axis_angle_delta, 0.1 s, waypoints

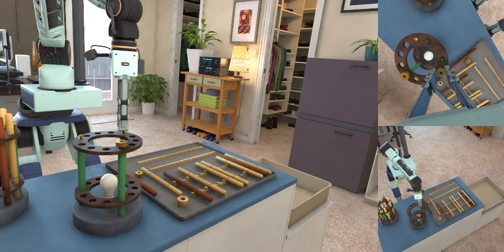R 598 -11 947, 0 0 -100, -91 41 0, 24. Base. Camera 1232 -363 1131, -71 66 -25, 67 74 7

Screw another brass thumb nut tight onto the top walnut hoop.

position: 0.1 0.0 0.0; rotation: -0.01 -0.01 -1.00 27.0; gripper: 0.0
base: 0.0 0.0 0.0
